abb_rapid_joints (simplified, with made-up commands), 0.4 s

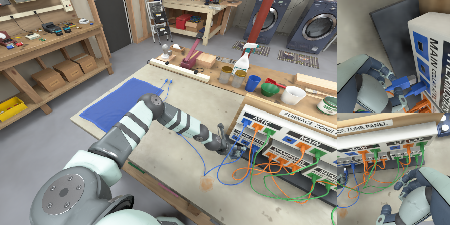R joints 161 23 -28 91 -35 -60 52, 466 -333 348, -20 79 -58, 59 -38 -72, 20, tips 14 17 90, 14 62 91, 5 37 63, -8 34 55. L joints 86 17 58 86 5 11 93, 568 -84 73, 51 -86 -3, -2 -5 100, 3, tips 13 -27 91, 15 -48 93, 5 -38 52, -9 -36 47. Torso joints 827. Base. Head 33 48. Camera 121 42 679, 56 37 -74, 55 -84 0
T_ROB_R: MoveAbsJ [160.6,23.3,-28.3,91.2,-34.8,-59.7,51.6], v10, fine, tool0;
T_ROB_R: g_MoveTo 20.0;
T_ROB_R: Set_thumb [13.6,16.9,90.3];
T_ROB_R: Set_index [13.9,62.1,91.3];
T_ROB_R: Set_middle [5.3,36.9,62.6];
T_ROB_R: Set_ring [-8.2,34.1,55.3];
T_ROB_L: MoveAbsJ [86.4,16.9,57.5,86.5,5.3,10.8,93.4], v10, fine, tool0;
T_ROB_L: g_MoveTo 3.1;
T_ROB_L: Set_thumb [13.5,-27.0,91.1];
T_ROB_L: Set_index [15.2,-47.9,92.6];
T_ROB_L: Set_middle [5.2,-37.5,52.4];
T_ROB_L: Set_ring [-8.7,-36.1,47.2];
Set_torso [827.3];
Set_base [0.0,0.0,0.0];
Set_head [33.1,47.6];

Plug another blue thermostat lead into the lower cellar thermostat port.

T_ROB_R: g_MoveTo 20.1;
T_ROB_R: Set_thumb [13.7,16.8,90.3];
T_ROB_R: Set_middle [5.3,36.9,62.7];
T_ROB_L: MoveAbsJ [86.4,17.3,59.0,85.1,8.0,6.9,98.0], v20, fine, tool0;
T_ROB_L: g_MoveTo 0.0;
T_ROB_L: Set_thumb [15.9,-44.7,81.1];
T_ROB_L: Set_index [19.3,-30.9,80.1];
T_ROB_L: Set_middle [5.2,-37.6,52.7];
T_ROB_L: Set_ring [-8.7,-35.6,47.4];
Set_head [32.9,47.6];
